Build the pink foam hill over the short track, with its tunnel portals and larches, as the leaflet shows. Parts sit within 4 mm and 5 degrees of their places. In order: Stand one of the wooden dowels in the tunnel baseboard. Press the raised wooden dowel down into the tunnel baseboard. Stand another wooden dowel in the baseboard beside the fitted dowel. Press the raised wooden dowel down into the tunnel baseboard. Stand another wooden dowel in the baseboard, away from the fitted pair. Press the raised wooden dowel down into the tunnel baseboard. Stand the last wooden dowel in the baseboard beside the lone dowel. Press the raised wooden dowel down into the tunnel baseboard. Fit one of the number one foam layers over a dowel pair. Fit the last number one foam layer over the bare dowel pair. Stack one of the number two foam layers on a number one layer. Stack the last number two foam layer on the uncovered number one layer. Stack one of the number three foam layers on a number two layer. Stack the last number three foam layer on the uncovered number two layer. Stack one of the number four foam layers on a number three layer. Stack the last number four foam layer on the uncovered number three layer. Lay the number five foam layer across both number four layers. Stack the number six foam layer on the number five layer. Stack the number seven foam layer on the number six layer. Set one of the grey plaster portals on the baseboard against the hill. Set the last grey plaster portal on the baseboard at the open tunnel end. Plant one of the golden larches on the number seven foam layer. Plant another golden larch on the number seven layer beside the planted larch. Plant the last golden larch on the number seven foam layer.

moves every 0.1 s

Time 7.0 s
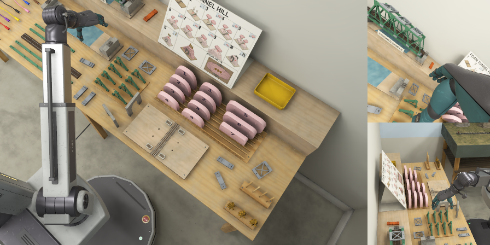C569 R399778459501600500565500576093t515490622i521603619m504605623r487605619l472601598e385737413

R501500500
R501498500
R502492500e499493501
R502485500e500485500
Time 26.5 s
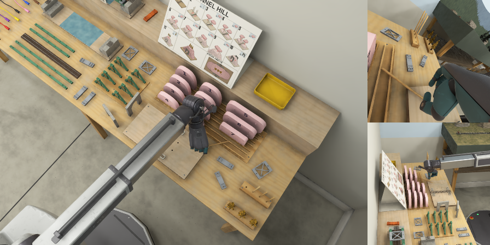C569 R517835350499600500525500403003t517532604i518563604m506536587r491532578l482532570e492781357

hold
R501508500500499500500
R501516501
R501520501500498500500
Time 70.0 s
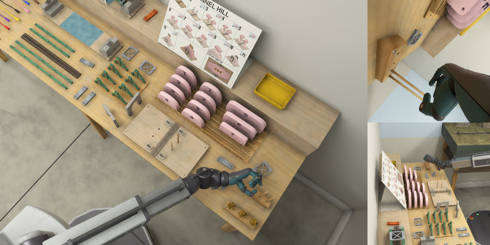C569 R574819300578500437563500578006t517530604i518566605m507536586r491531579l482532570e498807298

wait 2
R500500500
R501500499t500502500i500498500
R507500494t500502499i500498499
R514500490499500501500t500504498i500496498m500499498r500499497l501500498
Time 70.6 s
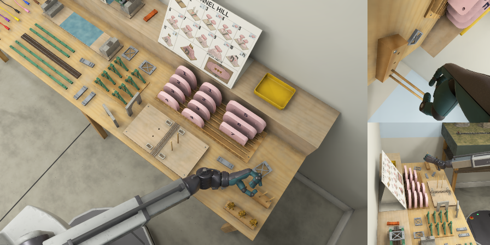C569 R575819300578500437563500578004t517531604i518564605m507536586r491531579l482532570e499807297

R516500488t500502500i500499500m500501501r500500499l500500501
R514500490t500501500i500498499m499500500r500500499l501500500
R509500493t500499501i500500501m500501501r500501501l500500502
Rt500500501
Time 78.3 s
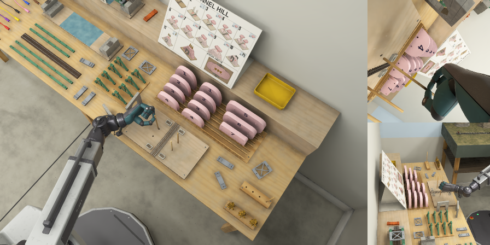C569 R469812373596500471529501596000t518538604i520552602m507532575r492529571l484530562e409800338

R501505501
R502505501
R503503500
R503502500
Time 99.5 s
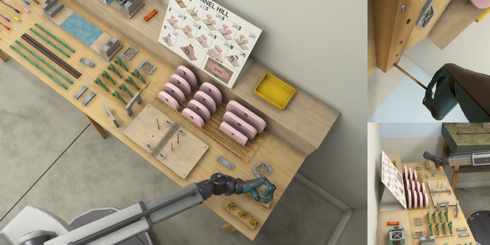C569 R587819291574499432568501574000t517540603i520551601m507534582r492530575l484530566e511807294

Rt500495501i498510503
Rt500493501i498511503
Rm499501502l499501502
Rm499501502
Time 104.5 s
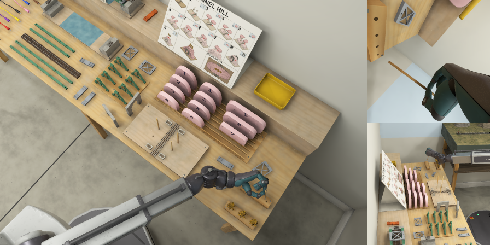C569 R573804295572500431569500572000t518539604i520553602m506533578r492529572l484529563e498794297

R438498523499503500500
R437499523500503500500
R437499523500504500500
R438499523500504500500
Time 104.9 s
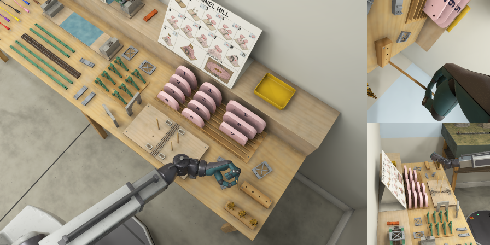C569 R546803304570500428572500570000t518539604i520553602m506533578r492529572l484529563e474792305

R438499523500503500500
R438499524
R439499526
R440499528
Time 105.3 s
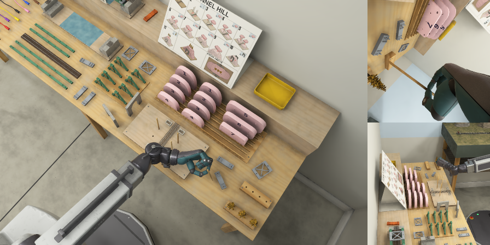C569 R519802314568500427573500568000t518539604i520553602m506533578r492529572l484529563e451791313

R441499530500498500500
R442500533500496501500
R443501534500495501500
R444501535500494500500
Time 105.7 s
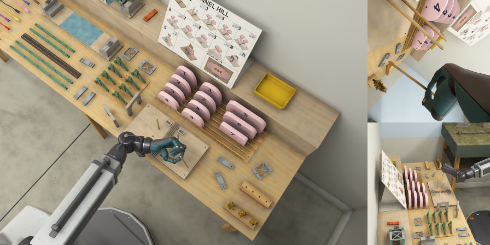C569 R494802328572500431569501572000t518539604i520553602m506533578r492529572l484529563e429790321

R444501536500493500500
R445501537500493500500
R452503542500491500500
R460505548500489500500
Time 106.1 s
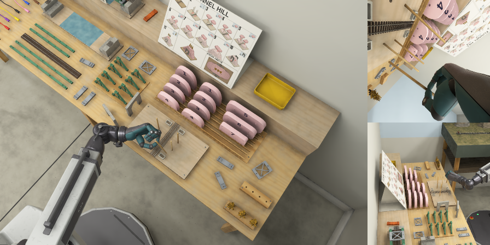C569 R471802344580500440560500580000t518539604i520553602m506533578r492529572l484529563e410791328

R472510552500488500500
R483516551500487500500
R493522534500491500500
R498524515
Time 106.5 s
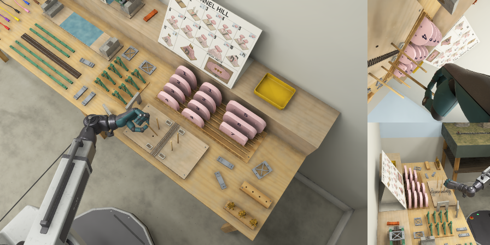C569 R462808363588499453547500588000t518539604i520553602m506533578r492529572l484529563e402796339

R501516504500498501500
hold
hold
hold
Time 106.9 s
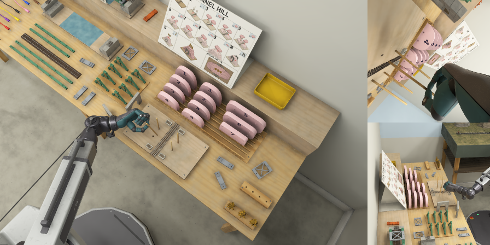C569 R462812364589500455545501589000t518539604i520553602m506533578r492529572l484529563e402800339

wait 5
R502500500
hold
hold
hold
R501500500500500504500
R501500500500500508500
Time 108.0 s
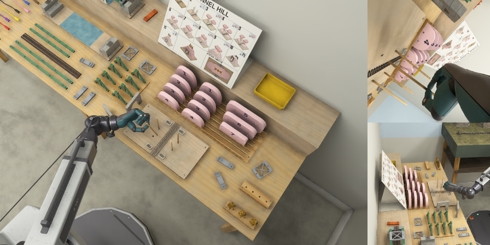C569 R462812364589502455545502589000t518539604i520553602m506533578r492529572l484529563e403799339

R502500500501500510500
R502500500500500510500
R502500500500500510500
R501500500500500509500
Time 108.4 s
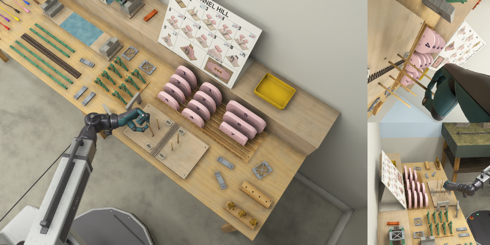C569 R462813364588515455545508589000t518539604i520553602m506533578r492529572l484529563e404792338

hold
R501500500501500502500
hold
hold
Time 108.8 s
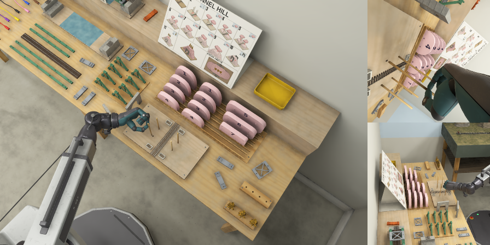C569 R462813364587519455544510589000t518539604i520553602m506533578r492529572l484529563e404790338

hold
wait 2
R503503499
R503505499
R503505500
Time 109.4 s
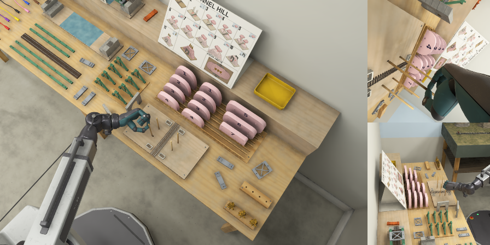C569 R462814364587519455544510589000t518539604i520553602m506533578r492529572l484529563e405791338

R503503500
R503502500
R503502500
R503501500
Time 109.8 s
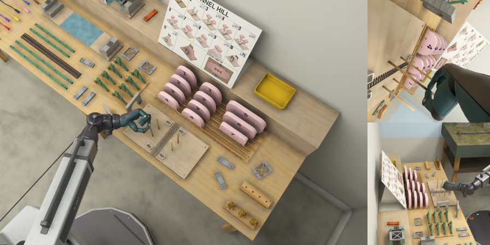C569 R463815364587519455544510589000t518539604i520553602m506533578r492529572l484529563e405792338

R503501500
R502502500
hold
R501501500499500501500
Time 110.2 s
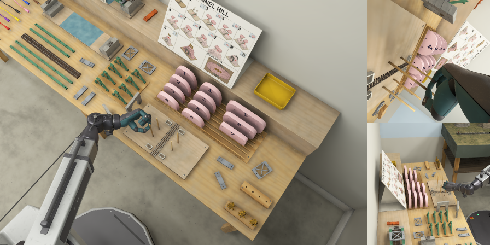C569 R463816364587519455544510589000t517539604i520553602m506533578r492529572l484529563e405792338

hold
hold
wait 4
Rt500503499i500498499r500500499l500500501
Rt499500500i500501500r500500501l499500500
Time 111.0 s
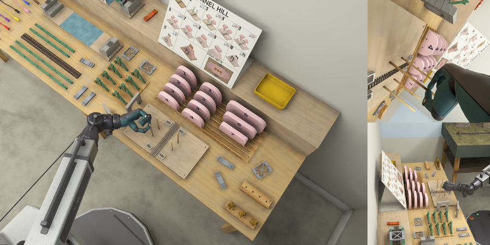C569 R463816364587519454544511589000t517539604i520553602m506533578r492529572l483529563e405792339

Rt500499500r500500499l501500500
Rr500500499l501500500
Rt501498500i500502501m500500501r500501500l501500501
Rt501495500i499507502m500501503r500501503l499501504
Rt500492501i498510502m500502505
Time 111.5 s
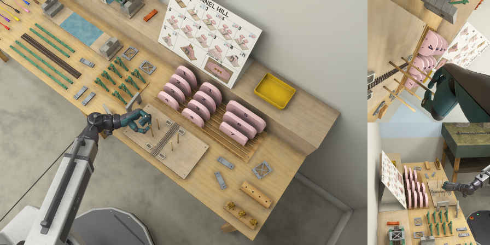C569 R463816364587519454544511589000t518535604i519557603m506534580r492530574l483530565e405792339

Rt500491501i498510502m500503505r500501503
Rt500495501m500501503r500501502l500501502
Rt500499499m500501503r500501502l500501502
R501494500l500502504
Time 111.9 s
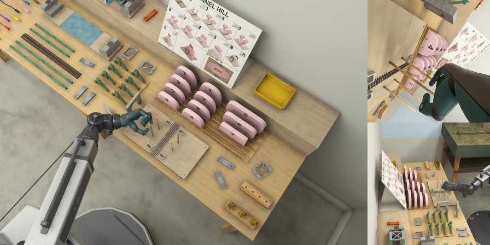C569 R463816364587519454544511589006t518529605i518565605m506536585r492531577l482531568e405792339

R501483500m500501502
R502474500m500500502l500501502
R503470499500500499500
R510474495501500495500
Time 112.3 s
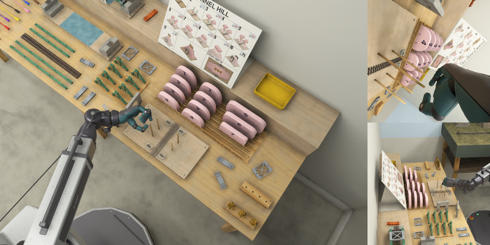C569 R464804364587518455544510589006t518530604i518565605m506536587r492532578l482532570e406784338

R522483489502500489500
R532492484502500485500
R536497482503500483500
R532499484503500484500
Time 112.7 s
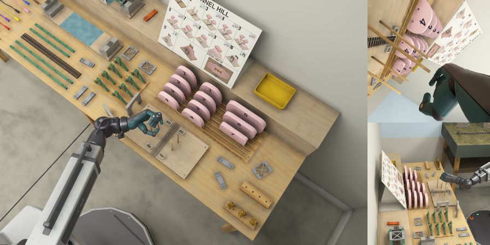C569 R477800357589501455545496589006t518530604i518565605m506536587r492532578l482532570e413789332

R525500488502500488500
R516500492501500492500
hold
R502500499
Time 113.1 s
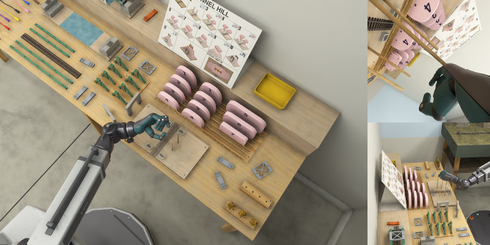C569 R482800354589493455544491589006t518530604i518565605m506536587r492532578l482532570e419794330

hold
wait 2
R502505501
R502510502501501500500
R502511501
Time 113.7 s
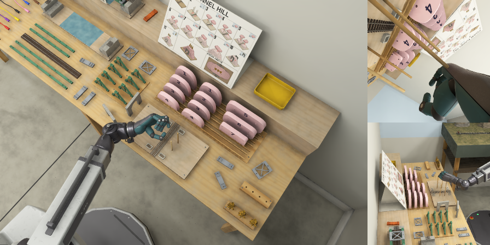C569 R482802355589494454545490589006t518530604i518565605m506536587r492532578l482532570e419796330

R501509500500500500500
R501508499
R502508500
R502509500
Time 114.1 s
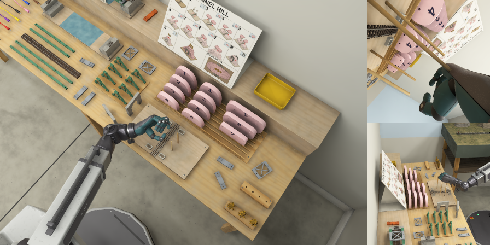C569 R482805355589494454545490589006t518530604i518565605m506536587r492532578l482532570e419798330

R502510500
R501510500
R501511500
R501511500
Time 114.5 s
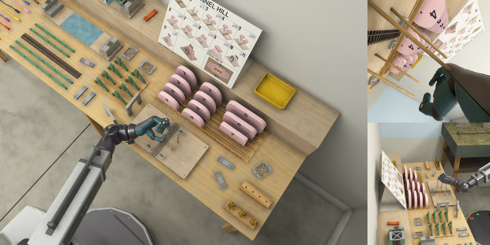C569 R482808354589496454545490589006t518530604i518565605m506536587r492532578l482532570e419800330

R502510500
R502509501
hold
hold
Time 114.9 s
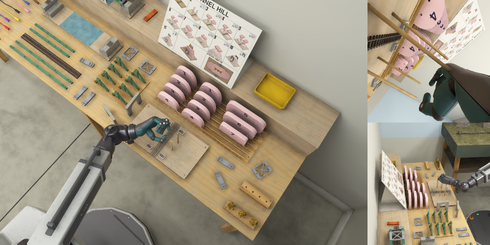C569 R482809354589500454545489588006t518530604i518565605m506536587r492532578l482532570e419800331

hold
hold
R501495500
R501483500
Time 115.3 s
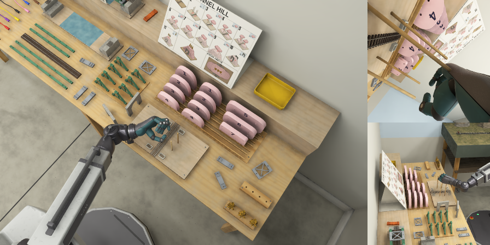C569 R482808355589498454545490589006t518530604i518565605m506536587r492532578l482532570e419799330

R502473500
R501471499
R501482499
R501493500
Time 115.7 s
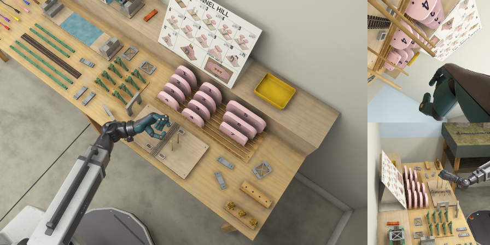C569 R482798354589494454545490589006t518530604i518565605m506536587r492532578l482532570e419793330

hold
hold
hold
Rt500497504i499504506m499502504r499500501
Rt501487512i499516513m498512518r499503514l500501505
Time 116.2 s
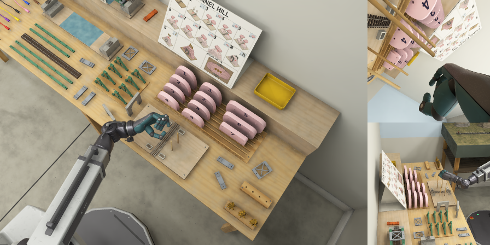C569 R482798355589494454545490589007t518529605i518566606m506536588r492532578l482532570e419793330

Rt500474517i501529514m497538533r497518534l496513524
Rt499467514i504529509m497557531r496550542l492540534
Rt499474506i504523501m498550518r496565527l490560524
Rt499484501m502532504r499553509l493552507
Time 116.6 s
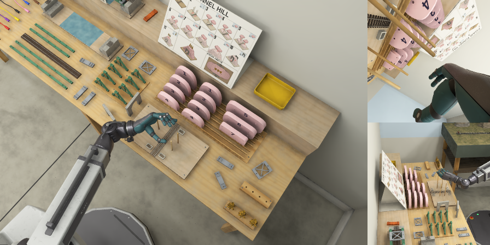C569 R482798355589494454545490589082t517497622i520599620m503588624r487575622l474567605e419793330

Rt499493499m501517499r501526498l498530496
Rt498497500m501509499r501512497l500513495
R502499501t498503500i501499501m500499500r500504498l500505498
R502492505501500501500t499507500i500495502m500492500r500499499l500499501
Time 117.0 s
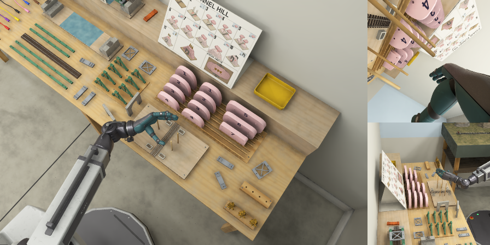C569 R482798355589494454545490589093t515491622i521604619m504604623r488604620l472598600e419793330

R503486513502500503500t500510500i500492502m500488500r500493500l500495503
R505492532504499508500t500510500i500491503m500489500r500490500l500494503
R508503550506498513500t500511500i500490502m500490500r500489500l500493503
R509509560508498516500t500511500m500490500r500490500l501492503
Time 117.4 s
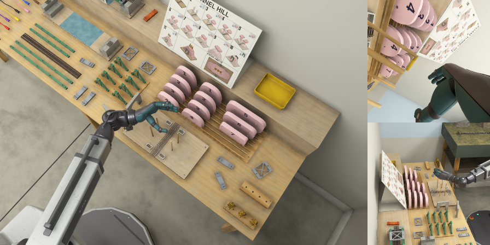C569 R484796367589506455545490589074t515503622i521593622m504590623r488593620l472592603e421786342

R510511562509498516500t500510500i500492501m500489500r500490500l501491503
R510511562510497516500t500508500i500492501m500489500r500490500l501490503
R510511562510497516500t500506500i500490501m500489500r500490500l500490502
R510510562510496516500t500505500i500489500m500495500r500489500l500495501
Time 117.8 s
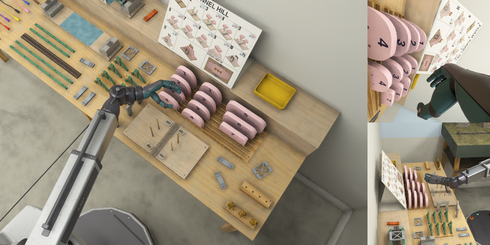C569 R487801394586532460546489588051t515514622i521583623m504576623r488581620l473580607e427781365

R510511562511496516500t500505500i500491500m500496500r500495500l500496501
R511511561512496516500t500506500i500494500r500495500l500497501
R511511561512496515500t500497500i500497500
R511511559512496515500t500502499i500494499m500497499
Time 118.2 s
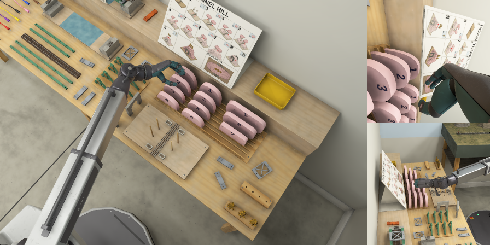C569 R490807421577557470544486588039t516519622i521574623m504573623r488573620l472575608e435776386

R510511554511496514500t499499500i500498500m500499500l500499500
R507514537508497509500t500504500
R504516519505498505500t500501500i500501500
R502512506t500506499i500498499m500499499
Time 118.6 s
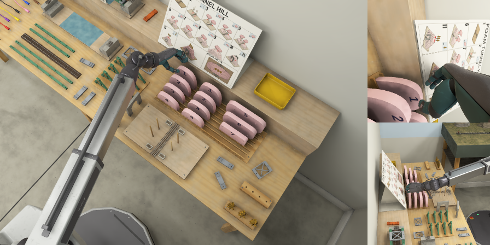C569 R492813438569570480544482588037t515520622i521572623m504572623r488573620l472574608e442778398

R502504501t500503500i500501500m500501500
Ri500501500m500501500
hold
hold
R501500499
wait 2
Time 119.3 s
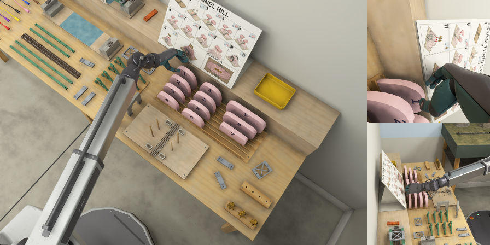C569 R493815439569570481543482588034t515523622i521572623m504572623r488573620l472574608e442778398

R500500499
hold
R501500499
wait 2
R501509499t500503500i500498500m500496500r500495500l500494500
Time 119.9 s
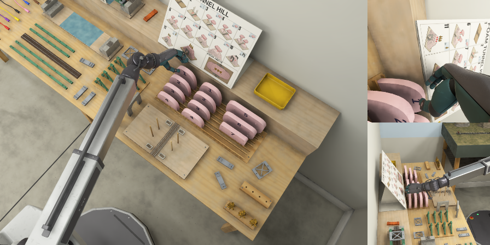C569 R493815439569570481543482588034t515523622i521572623m504572623r488573620l472574608e442779398

R502519499t500505500i500496500m500495500r500494500l500493500
R502524499499500500500m500495500r500494500l500493500
R501521499t500504500i500496500m500495500r500493500l500494500
R500513499t500504500i500496500m500495500r500494500l500495500
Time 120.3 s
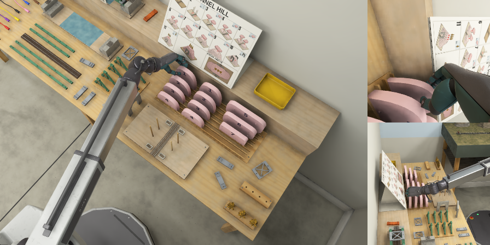C569 R493823438569570480543483589023t514529622i521568623m504566623r488566620l472566608e442786398

R501506499t501503500i500496500m500495500r500494500l500496500
Rt501504500i500496500m500495500r500493499l500496500
Rt500499500i500496500m500495500r500499499l500496500
Rt501501500i500499500m500499500r500498499
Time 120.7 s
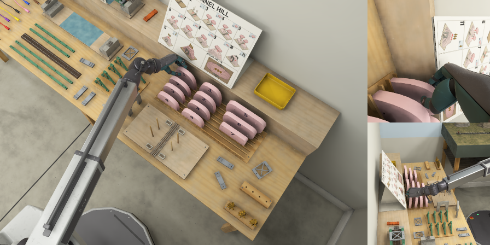C569 R493825438569570480543483589018t514529622i521564623m504561623r488560620l472561608e442787398

Rt501508497i500498499m500500499
Rt502516495i500495499m500499499
Rt502519494i500493499m500495498r500498499
Rt502516495r500497499
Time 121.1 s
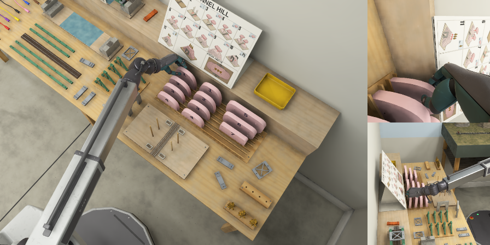C569 R493825438569570480543483589015t515532621i521563623m504561623r488561620l472559608e442787398

Ri499492498m501494498r500496499l500499500
Ri499492498
hold
Rt501515495i500495499
hold
